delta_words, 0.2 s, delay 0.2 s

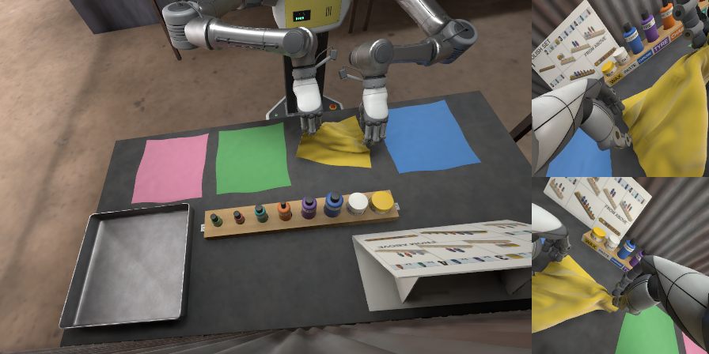R 67 638 535, 0 100 -1, 7 -1 -100, 3, tips 18 44 134, 25 59 136, 6 67 134, -11 57 131. L 237 700 539, 0 100 -2, -8 2 100, 49, tips 13 -18 134, 25 -83 135, 7 -83 135, -11 -84 132. Base. Camera 759, -11 86 49, 99 12 0

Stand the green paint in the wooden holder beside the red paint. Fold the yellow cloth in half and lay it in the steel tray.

R right 4 up 17 near 1 close 3t501515494i498488496m500499500r500500500 L right 0t500500500i500500500m500500500r500500500
